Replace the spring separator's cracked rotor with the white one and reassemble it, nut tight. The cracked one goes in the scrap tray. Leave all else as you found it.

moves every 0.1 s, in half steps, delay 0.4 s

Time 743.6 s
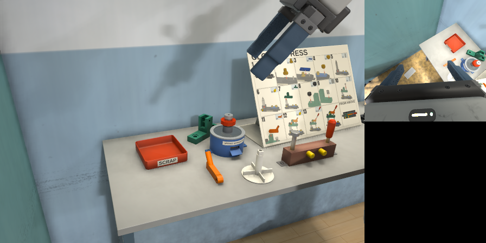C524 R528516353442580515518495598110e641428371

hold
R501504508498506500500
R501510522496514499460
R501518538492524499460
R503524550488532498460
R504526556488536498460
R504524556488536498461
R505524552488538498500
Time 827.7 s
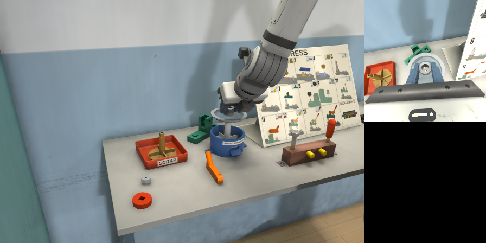C524 R536567434483568571597500523028e584441382

R500500500
R500504500
R500508500
R500510500
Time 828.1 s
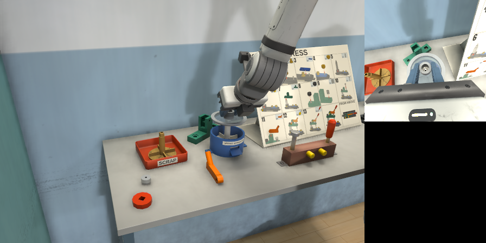C524 R536569434483568571597500523028e581443382

R500510500
R500510500
R500510500
R500510500
R500510500
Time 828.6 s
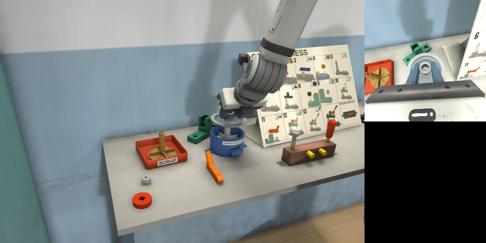C524 R536570434483568571597500523028e580444383

R500510500
R500510500
R500510500
R500510500
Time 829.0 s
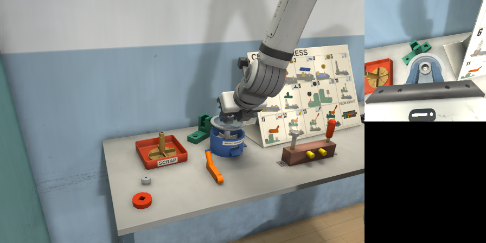C524 R536572434483568571597500523028e578445383

R500510500
R502510500
R502510500
R500510498
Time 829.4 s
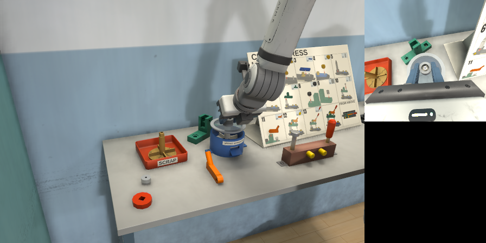C524 R536575434483568571597500523028e576447384

R500510498
R500510500
R500510500
R500510500
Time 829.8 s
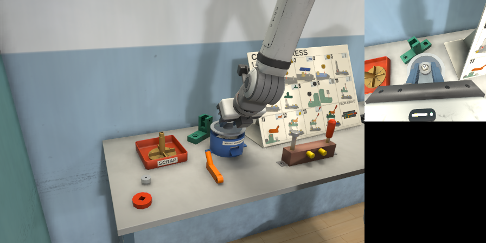C524 R536577434483568571597500523028e574448384

hold
hold
hold
R500500500500500500518
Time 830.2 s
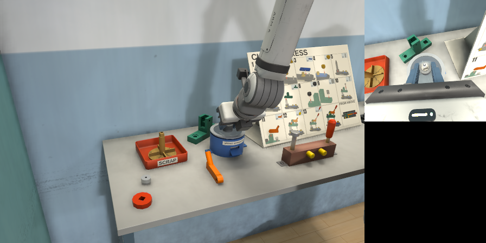C524 R536579434483568571597500523028e572450385

hold
hold
hold
hold
hold
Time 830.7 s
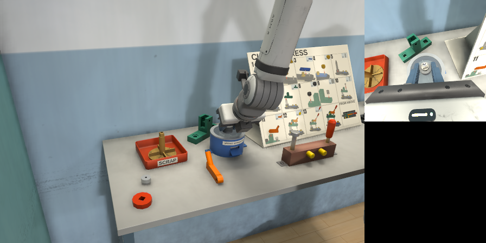C524 R536580433483568571597500523028e571450385

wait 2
R500484500
R500468500
R502450500
R500444498
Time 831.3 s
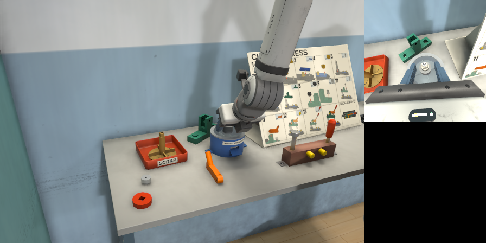C524 R536580434483568571597500523046e571450385

R490448489500496500500
R476462477500492500513
R458482458500486500500
R441500440500480500500
